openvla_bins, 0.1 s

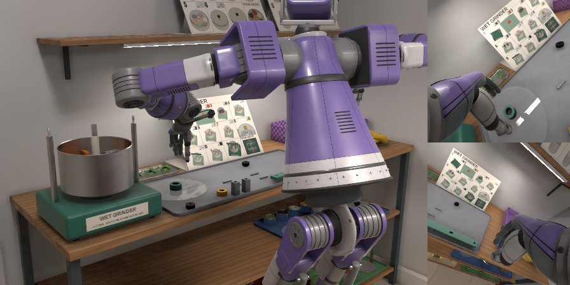R 536 -157 1824, 1 97 26, -50 -22 84, 16, tips 15 31 124, 23 62 126, 7 62 125, -10 40 66. L -109 43 1673, 1 97 25, 40 23 -89, 73, tips 15 -2 125, 23 -90 126, 6 -91 125, -10 -40 66. Base. Camera 610, 0 -97 -26

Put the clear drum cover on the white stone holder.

128 128 128 128 128 128 43 128 128 128 128 128 128 128 128 128 128 128 128 122 136 135 128 128 128 194 128 128 128 128 128 128 128 128 128 128 128 128 128 128 128
